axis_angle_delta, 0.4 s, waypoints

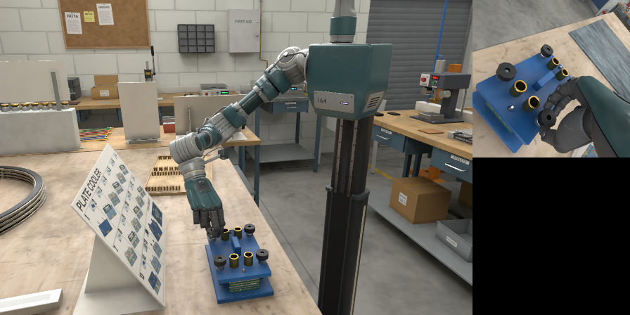R 547 -59 88, 1 1 -100, 26 97 1, 21, tips 15 31 123, 24 68 125, 6 66 124, -10 40 62, -21 39 56. Base. Camera 1042 529 545, -67 -67 -32, -71 71 0

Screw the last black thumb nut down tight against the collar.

position: -0.2 0.1 0.1; rotation: 0.01 0.00 -1.00 48.0; gripper: 0.6; thumb: 0.2 2.2 -0.8; index: -0.2 -1.0 -0.3; middle: 0.0 -1.1 -0.3; ring: 0.0 0.0 -0.4; little: 0.0 0.0 -0.3
base: 0.0 0.0 0.0
